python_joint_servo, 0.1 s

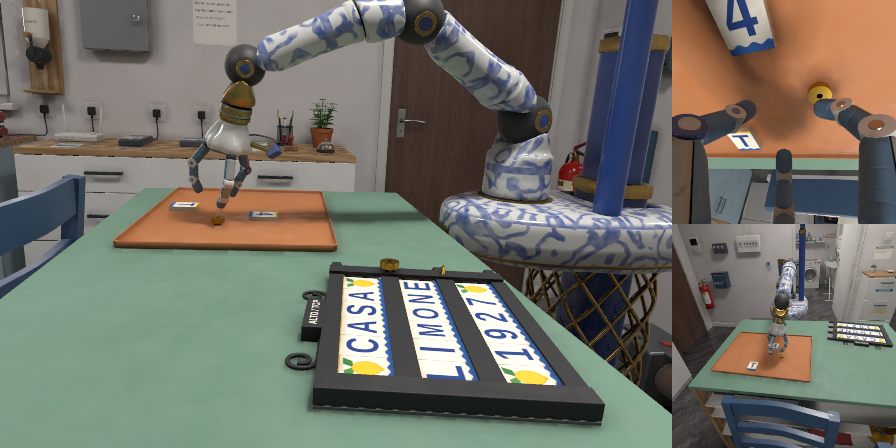R joints -22 53 -25 65 9 53 -43, 700 45 62, 22 -18 -96, 69 73 2, 62, tips 0 -38 147, 35 20 147, -34 19 147. Torso joints 545. Base. Camera 593 1081 259, -12 -96 -24, -99 12 4
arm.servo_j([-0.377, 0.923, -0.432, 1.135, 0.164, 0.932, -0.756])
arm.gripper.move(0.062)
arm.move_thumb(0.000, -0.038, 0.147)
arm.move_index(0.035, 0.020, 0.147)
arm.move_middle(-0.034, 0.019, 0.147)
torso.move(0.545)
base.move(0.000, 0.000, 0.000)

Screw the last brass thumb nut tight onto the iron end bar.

arm.servo_j([-0.293, 0.961, -0.312, 1.018, 0.130, 1.050, -1.058])
arm.gripper.move(0.043)
arm.move_thumb(0.000, -0.029, 0.147)
arm.move_index(0.026, 0.015, 0.146)
arm.move_middle(-0.025, 0.015, 0.146)
